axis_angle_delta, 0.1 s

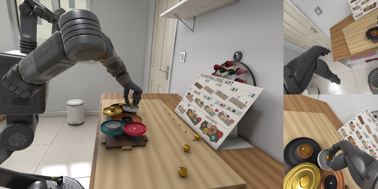R 476 -191 99, -1 1 -100, 98 18 -1, 18, tips 14 31 124, 24 63 126, 6 64 125, -10 43 56, -22 41 51. L 281 249 348, 0 0 -100, -100 0 0, 96, tips 15 12 123, 21 -106 124, 4 -106 125, -13 -107 122, -28 -104 102. Base. Camera 158 -883 372, 46 84 -27, 89 -46 7

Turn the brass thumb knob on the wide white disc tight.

right position: 0.0 0.0 0.0; rotation: -0.03 0.00 -1.00 26.5; gripper: 0.3; thumb: 0.5 1.9 -0.6; index: -0.2 -1.2 -0.4; middle: 0.0 -1.1 -0.4; ring: 0.0 0.0 0.0; little: 0.0 0.0 0.0
left position: 0.0 0.0 0.0; rotation: -0.94 -0.34 -0.08 0.1
base: 0.0 0.0 0.0
